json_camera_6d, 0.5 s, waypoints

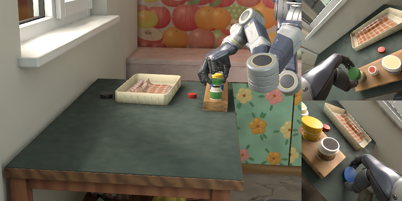R 260 -79 2139, 0 97 26, -99 3 -11, 47, tips 15 14 124, 24 76 126, 6 76 126, -10 43 56, -22 41 51. L 230 -74 1774, 0 96 27, 100 -1 2, 34, tips 15 -21 124, 24 -71 126, 6 -69 125, -10 -43 56, -22 -41 51. Base. Camera 1278, 0 -97 -26
{"right": {"position": [0.260, -0.079, 2.139], "rotation": [0.117, 0.261, -0.958, -0.993, 0.026, -0.114], "gripper": 0.047, "thumb": [0.015, 0.014, 0.124], "index": [0.024, 0.076, 0.126], "middle": [0.006, 0.076, 0.126], "ring": [-0.010, 0.043, 0.056], "little": [-0.022, 0.041, 0.051]}, "left": {"position": [0.230, -0.074, 1.774], "rotation": [-0.019, -0.265, 0.964, 1.000, -0.005, 0.019], "gripper": 0.034, "thumb": [0.015, -0.021, 0.124], "index": [0.024, -0.071, 0.126], "middle": [0.006, -0.069, 0.125], "ring": [-0.010, -0.043, 0.056], "little": [-0.022, -0.041, 0.051]}, "base": [0.000, 0.000, 0.000]}

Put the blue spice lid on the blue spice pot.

{"right": {"position": [0.260, -0.080, 2.139], "rotation": [0.117, 0.261, -0.958, -0.993, 0.026, -0.114], "gripper": 0.032, "thumb": [0.016, 0.026, 0.123], "index": [0.023, 0.071, 0.125], "middle": [0.006, 0.070, 0.124], "ring": [-0.011, 0.043, 0.056], "little": [-0.021, 0.041, 0.051]}, "left": {"position": [0.231, -0.069, 1.774], "rotation": [-0.021, -0.263, 0.965, 1.000, -0.006, 0.020], "gripper": 0.020, "thumb": [0.018, -0.053, 0.114], "index": [0.022, -0.052, 0.120], "middle": [0.005, -0.055, 0.120], "ring": [-0.011, -0.043, 0.056], "little": [-0.022, -0.041, 0.051]}, "base": [0.000, 0.000, 0.000]}
